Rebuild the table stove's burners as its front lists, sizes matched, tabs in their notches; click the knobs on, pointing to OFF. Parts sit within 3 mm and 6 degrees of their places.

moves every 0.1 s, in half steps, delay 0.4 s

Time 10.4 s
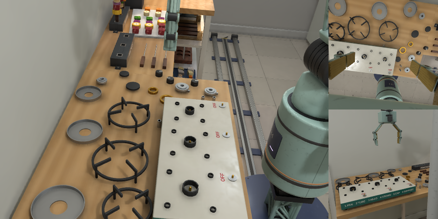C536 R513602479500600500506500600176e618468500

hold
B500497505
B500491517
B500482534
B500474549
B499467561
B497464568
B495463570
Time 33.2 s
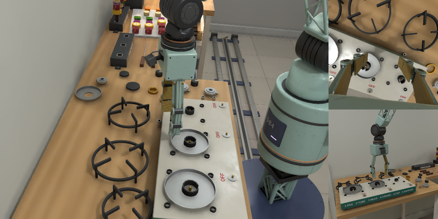C536 R514658459500600499481501598107e583485497

R398502587504504506500
R396502587504504506500
R398502589504504506500
R396502589504504506500
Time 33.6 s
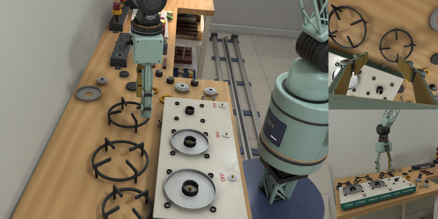C536 R492658478499600498483502599107e571489506

R398508587504504506500
R400516583
R410528576502502506500
R425540565
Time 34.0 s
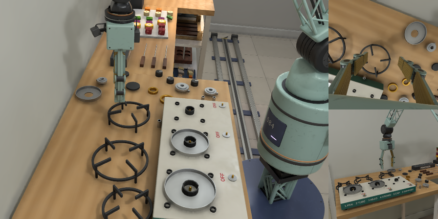C536 R470658497498600498486502599107e559495515

R446548545504500506500
R463550528
R481542513
R494530506
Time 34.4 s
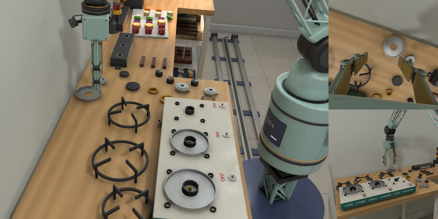C536 R450661514498600498488502599107e546505524

R500516498
hold
hold
hold
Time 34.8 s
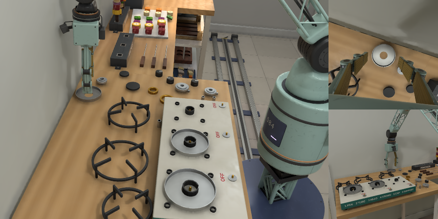C536 R441670522496600499488501599107e537513527

R500512500
R500526500
R498534500
R500530500
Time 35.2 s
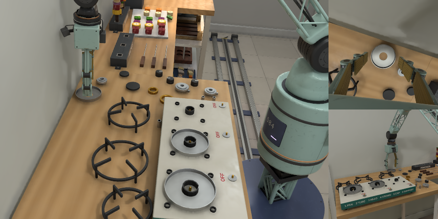C536 R441672522495600499488500599107e537513527

R500522500
R500514500
R500506500
hold
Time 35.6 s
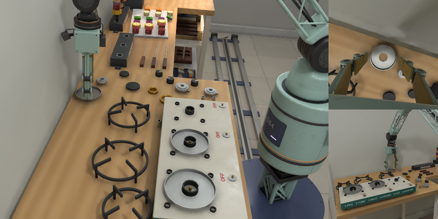C536 R441677522495600499488500599107e535515527

hold
R500500500500500500483
hold
hold
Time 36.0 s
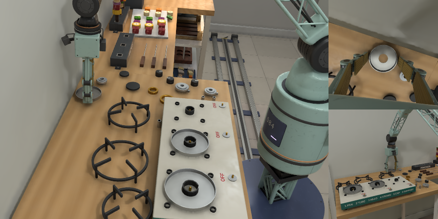C536 R441680522495600499488500599107e533517527

hold
hold
hold
hold
R500500500500500500492
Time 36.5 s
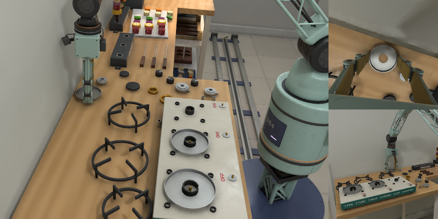C536 R441680522495600500488500599096e533517527

hold
hold
R500482500
R502464498
R510438494
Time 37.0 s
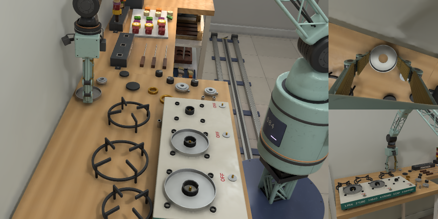C536 R441680522495600500488500599095e533517527

R522428491
R553418480
R578424468
R602444459
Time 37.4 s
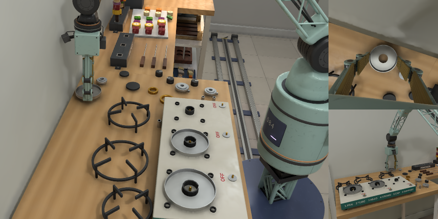C536 R441676522495600499488500599095e535515527

R614466453
R621486450
R623494450
R623500450
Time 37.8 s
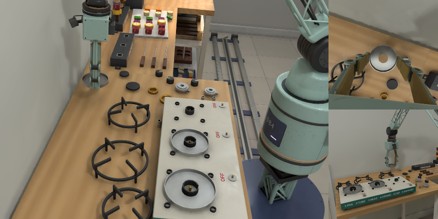C536 R451661518493600499488500599095e549502525

R623500450
R623500450
R623502450
R625502450
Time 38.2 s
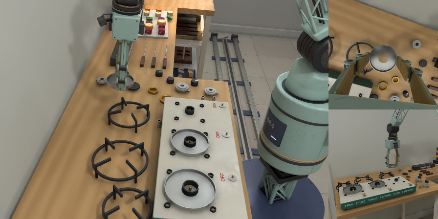C536 R476656507492600500488499599095e567490520

R618504452
R610504455
R596508461
R580512468
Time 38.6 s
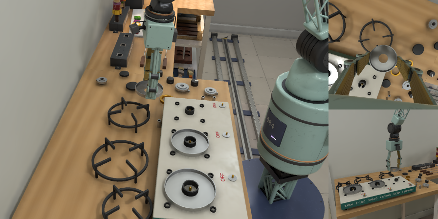C536 R502656497492600500488499599095e583482515

R559516477
R535518486
R516520493
hold
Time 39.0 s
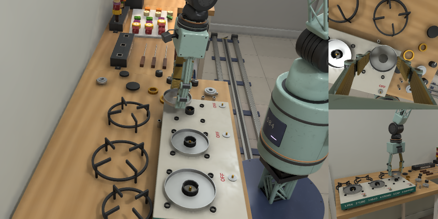C536 R525657487492600501488499599095e596476511

hold
hold
hold
R500502500
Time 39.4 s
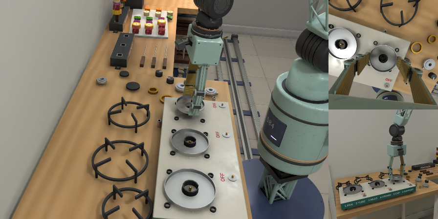C536 R534660484494600500488499599095e598476509

hold
R498506500
R498508500
R498510500
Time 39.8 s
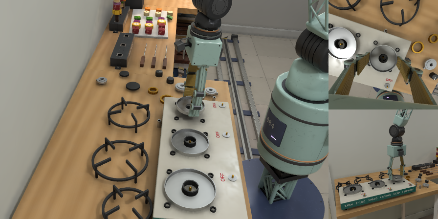C536 R534660484495600499488500599095e597476509

R502510500
R502512500
R500512500
R500512500
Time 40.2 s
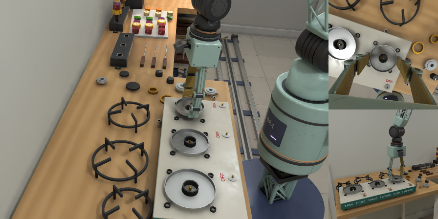C536 R534662484495600500488500599095e596477509

R500512500
R500510500
hold
R500502500
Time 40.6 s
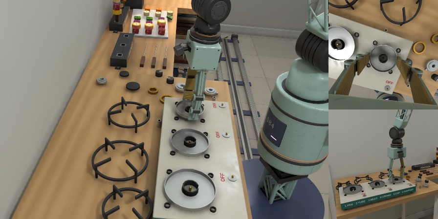C536 R534664484495600500488500599095e594478508

R500500500
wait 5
R500500500500500500512
hold
hold
hold
hold
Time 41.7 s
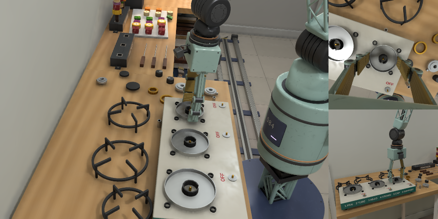C536 R534666484495600500488500599095e592479507

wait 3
R500484500
R500468500
R500454500500500496500
R500454500500500492500
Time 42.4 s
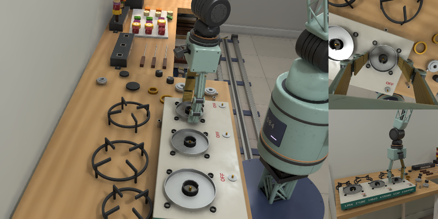C536 R534666484495600499488500599107e592479507

R500462500500500492500
R502474500500500494500
R500490498
R500496500
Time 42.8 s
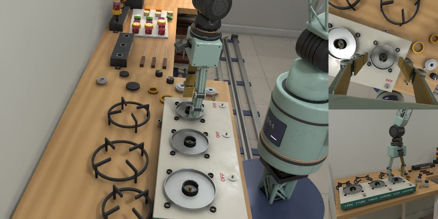C536 R534660484496600500488500599107e597476509

hold
hold
hold
B498494505
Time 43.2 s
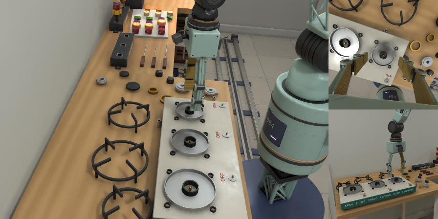C536 R534654484500600500488500599107e600475511

B494484513
B489472522
B484462529
B479453537
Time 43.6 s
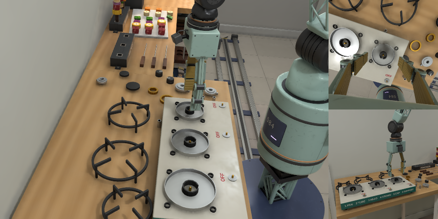C536 R534654484500600500488500599107e600475511

B475447542
B471444546
R500500500 B468443548
B466443548
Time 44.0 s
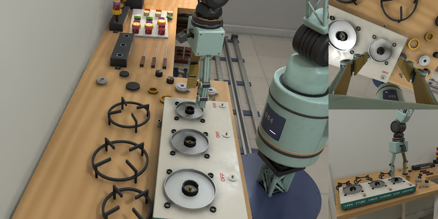C536 R539654489500600500481500598107e602475519

B466447546
B467453542
B470461536
B475469529
